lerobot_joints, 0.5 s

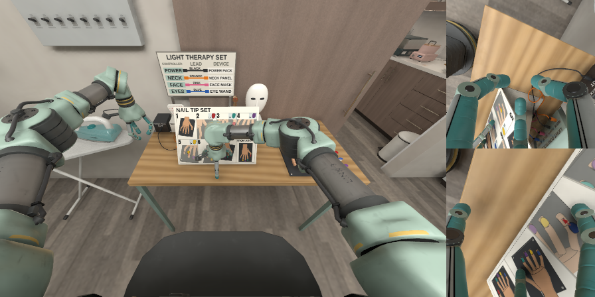R joints 84 2 -108 68 99 -78 93, 595 31 906, 23 0 -97, 97 1 23, 142, tips 0 -83 147, 72 42 146, -71 41 147. L joints 91 35 -90 46 -126 111 28, 642 378 1048, 0 1 -100, 61 79 1, 35, tips 0 26 147, 22 -13 147, -22 -13 147. Torso joints 449. Base. Head 0 45. Camera 109 2 1487, 70 0 -71, 0 -100 0
{"right_j1.pos": 84.1, "right_j2.pos": 2.0, "right_j3.pos": -107.7, "right_j4.pos": 68.1, "right_j5.pos": 99.4, "right_j6.pos": -78.1, "right_j7.pos": 93.1, "right_grip.pos": 100, "right_thumb_x.pos": 0.0, "right_thumb_y.pos": -82.6, "right_thumb_z.pos": 147.1, "right_index_x.pos": 71.5, "right_index_y.pos": 41.6, "right_index_z.pos": 146.3, "right_middle_x.pos": -70.7, "right_middle_y.pos": 40.6, "right_middle_z.pos": 146.9, "left_j1.pos": 91.3, "left_j2.pos": 34.7, "left_j3.pos": -90.2, "left_j4.pos": 46.4, "left_j5.pos": -126.4, "left_j6.pos": 110.7, "left_j7.pos": 28.3, "left_grip.pos": 25, "left_thumb_x.pos": 0.0, "left_thumb_y.pos": 25.5, "left_thumb_z.pos": 146.6, "left_index_x.pos": 22.3, "left_index_y.pos": -12.7, "left_index_z.pos": 146.6, "left_middle_x.pos": -22.5, "left_middle_y.pos": -13.2, "left_middle_z.pos": 146.8, "t1.pos": 449.3, "forward.pos": 0.0, "left.pos": 0.0, "turn_left.pos": 0.0, "pan.pos": 0.0, "tilt.pos": 44.9}

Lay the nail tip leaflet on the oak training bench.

{"right_j1.pos": 83.3, "right_j2.pos": 1.1, "right_j3.pos": -107.2, "right_j4.pos": 64.5, "right_j5.pos": 98.3, "right_j6.pos": -77.2, "right_j7.pos": 91.0, "right_grip.pos": 100, "right_thumb_x.pos": 0.0, "right_thumb_y.pos": -82.5, "right_thumb_z.pos": 147.1, "right_index_x.pos": 69.7, "right_index_y.pos": 43.7, "right_index_z.pos": 146.2, "right_middle_x.pos": -70.8, "right_middle_y.pos": 40.7, "right_middle_z.pos": 146.8, "left_j1.pos": 91.3, "left_j2.pos": 34.7, "left_j3.pos": -90.2, "left_j4.pos": 46.2, "left_j5.pos": -126.3, "left_j6.pos": 110.7, "left_j7.pos": 28.2, "left_grip.pos": 25, "left_thumb_x.pos": 0.0, "left_thumb_y.pos": 25.5, "left_thumb_z.pos": 146.6, "left_index_x.pos": 22.8, "left_index_y.pos": -12.7, "left_index_z.pos": 146.7, "left_middle_x.pos": -22.7, "left_middle_y.pos": -13.2, "left_middle_z.pos": 146.8, "t1.pos": 449.3, "forward.pos": 0.1, "left.pos": 0.0, "turn_left.pos": 0.0, "pan.pos": -0.1, "tilt.pos": 45.0}
